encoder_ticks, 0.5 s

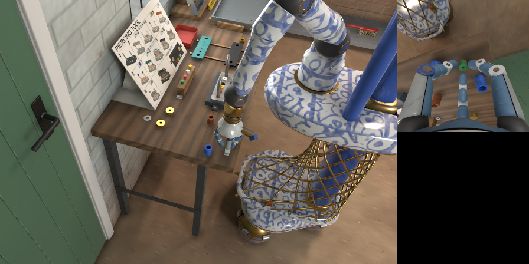R joints -53 44 -6 123 20 14 -12, 309 273 793, 0 1 -100, 76 65 0, 25, tips 0 -21 146, 18 10 147, -18 10 147. Torso joints 572. Base. Camera 230 1047 1745, 16 -64 -75, -96 -29 5
1445,2546,1977,3451,2273,2202,1915,25,0,-21,146,18,10,147,-18,10,147,572,0,0,2048

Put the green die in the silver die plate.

1452,2560,1984,3447,2275,2190,1913,0,0,-11,147,9,5,147,-9,5,147,572,0,0,2048
